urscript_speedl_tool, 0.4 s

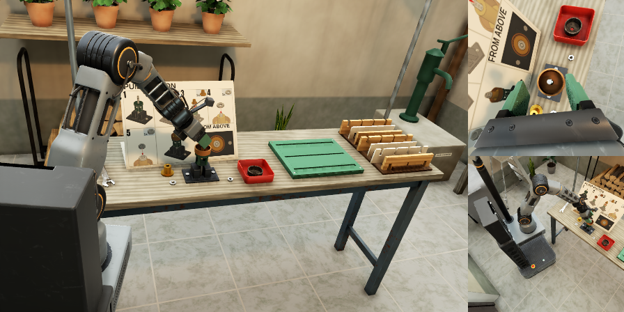R -39 621 1108, 50 76 42, 64 0 -76, 65. Base. Camera 778, 7 52 85, 99 -12 0

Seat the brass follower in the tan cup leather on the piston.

speedl(in_tool([-0.163, -0.122, -0.011, 0.12, 0.01, -0.15]), a=5)
rq_move(131)
set_base([0.000, 0.000, 0.000])
